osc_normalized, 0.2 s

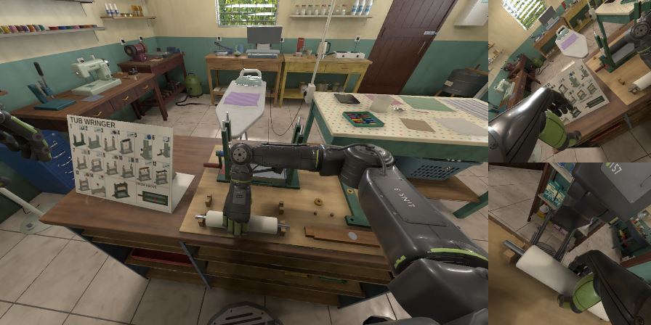R 356 -44 41, 0 0 -100, -97 26 0, 42, tips 15 16 125, 21 73 125, 4 73 126, -13 74 122, -27 75 109. L 353 330 342, 0 0 -100, -97 26 0, 44, tips 15 -18 124, 21 -76 126, 4 -77 125, -13 -77 122, -28 -79 109. Base. Head -8 42. Camera 105 -10 529, 73 -11 -67, -14 -99 0

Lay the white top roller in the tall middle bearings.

[0.000, 0.000, 0.000, 0.000, 0.000, 0.000, 0.49, 0.019, 0.183, -0.057, -0.006, -0.089, -0.019, 0.000, -0.044, -0.006, 0.006, -0.020, 0.000, 0.000, 0.000, 0.000, 0.003, -0.001, -0.001, 0.000, 0.000, 0.000, 0.09, 0.000, 0.000, 0.000, 0.000, 0.000, 0.000, 0.000, 0.000, 0.000, 0.000, 0.000, 0.000, 0.000, 0.000, 0.000, 0.000, 0.000, 0.000, 0.000, 0.000]
